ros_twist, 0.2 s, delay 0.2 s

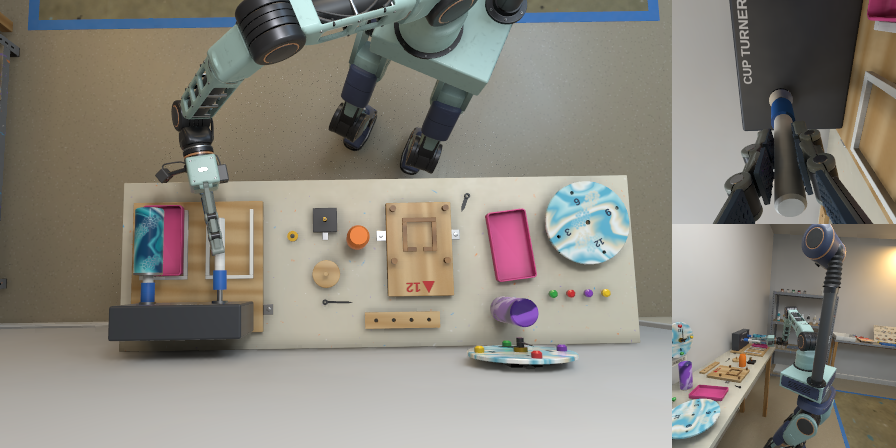R 642 -224 977, 81 58 -6, 11 -24 -97, 19. Camera 614 36 2048, -10 -4 -99, -40 92 0

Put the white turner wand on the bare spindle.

twist: {linear: {x: 0.068, y: 0.028, z: 0.002}, angular: {x: 0.00, y: 0.00, z: 0.00}}
gripper: {position: 0.000}
